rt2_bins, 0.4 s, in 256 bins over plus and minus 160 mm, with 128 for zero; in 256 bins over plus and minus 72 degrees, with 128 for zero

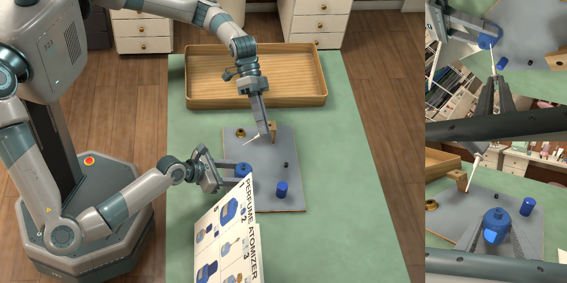R 705 -9 46, 67 58 -47, 66 -75 0, 55. L 730 82 163, 51 -62 -59, 21 76 -61, 11. Base. Camera 946 -913 1342, -23 59 -77, 93 37 1

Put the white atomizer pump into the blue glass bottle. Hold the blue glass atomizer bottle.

0 128 128 128 128 128 128 165 122 107 139 136 103 114 255 128 128 128
